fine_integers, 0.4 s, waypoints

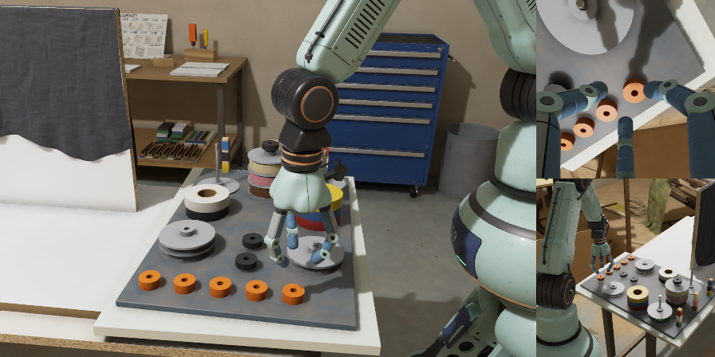R 404 191 140, -1 -1 -100, -27 96 0, 43, tips 0 -30 146, 25 15 147, -26 15 147. Base. Camera 411 840 554, 6 -91 -41, -100 -7 2
40449,19078,13999,4234,-31055,85,4297,0,-2955,14648,2550,1477,14664,-2556,1460,14668,0,0,0

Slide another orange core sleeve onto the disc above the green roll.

40867,21418,12456,4241,-31092,-48,4256,0,-2962,14647,2557,1487,14658,-2574,1452,14661,-3,-2,0
